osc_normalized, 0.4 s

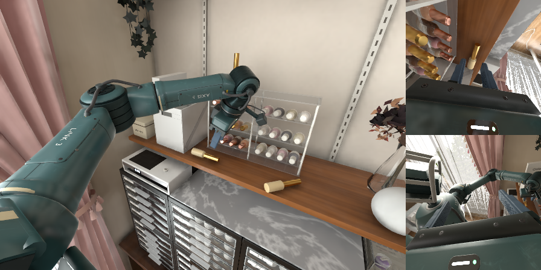R 333 -83 400, -37 91 -18, 93 38 -1, 110. L 558 294 91, 12 37 -92, -99 -3 -15, 35. Camera 106 51 372, 74 49 -46, 55 -83 0

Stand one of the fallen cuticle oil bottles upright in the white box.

[0.000, 0.000, 0.000, 0.000, 0.000, 0.000, -1.00, 0.007, 0.040, -0.124, 0.071, 0.019, 0.001, 0.36]
